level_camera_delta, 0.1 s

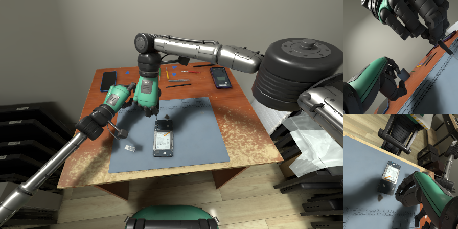R -58 409 330, 6 98 20, -21 21 -96, 0, tips 16 37 124, 21 49 122, 4 49 120, -9 33 67, -19 34 62. L -160 433 430, 24 63 73, -37 76 -53, 10, tips 17 -29 107, 18 -65 108, 7 -44 74, -10 -41 65, -21 -40 59. Base. Head 0 44. Camera 1257, 0 80 60, 100 0 0

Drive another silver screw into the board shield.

Rt501508498i500497499m501497499r500499501l500500500 L500500500500500500499i500500500m500500500r500500500l500500500 B500500500 E500500
